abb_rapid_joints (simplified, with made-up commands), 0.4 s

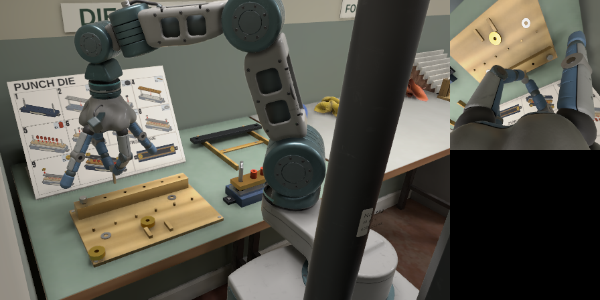R joints -9 -46 13 95 0 71 30, 444 336 116, 0 1 -100, 91 42 0, 10, tips 0 -14 157, 106 0 152, 0 15 157, -106 0 152. Torso joints 498. Base. Camera -296 411 514, 81 -37 -44, -40 -92 4
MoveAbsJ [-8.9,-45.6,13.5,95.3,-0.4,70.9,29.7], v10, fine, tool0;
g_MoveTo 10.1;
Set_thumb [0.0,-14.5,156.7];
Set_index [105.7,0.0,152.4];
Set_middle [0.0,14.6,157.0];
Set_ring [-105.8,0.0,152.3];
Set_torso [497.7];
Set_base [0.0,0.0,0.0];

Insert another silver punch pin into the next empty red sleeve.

MoveAbsJ [3.1,-50.7,-2.8,111.5,-0.7,71.3,18.7], v300, fine, tool0;
g_MoveTo 0.0;
Set_thumb [0.0,-7.2,153.2];
Set_index [103.4,0.0,153.3];
Set_middle [0.0,4.1,151.4];
Set_ring [-108.8,0.0,150.3];
Set_base [-0.1,0.0,0.0];
